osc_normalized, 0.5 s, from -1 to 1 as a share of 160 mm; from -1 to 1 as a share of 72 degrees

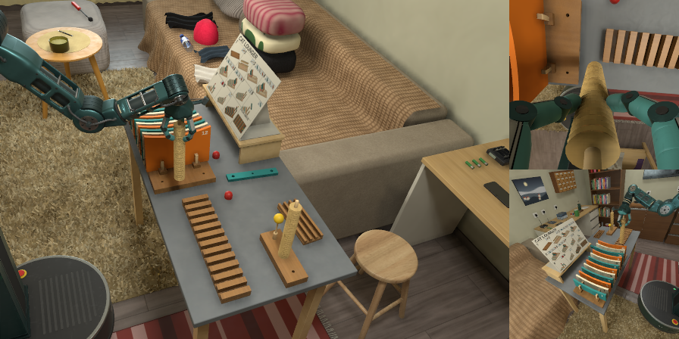R 572 -34 1074, 1 0 -100, -42 -91 -1, 32, tips 0 -25 151, 21 12 151, -21 12 151. Base. Camera 237 -1200 2014, 36 66 -66, 91 -39 11

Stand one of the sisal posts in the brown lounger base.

[-0.212, 0.401, -0.285, 0.003, 0.006, 0.252, 0.76, 0.000, 0.000, 0.000, 0.000, 0.000, 0.000, 0.000, 0.000, 0.000, 0.000, 0.000, 0.000]
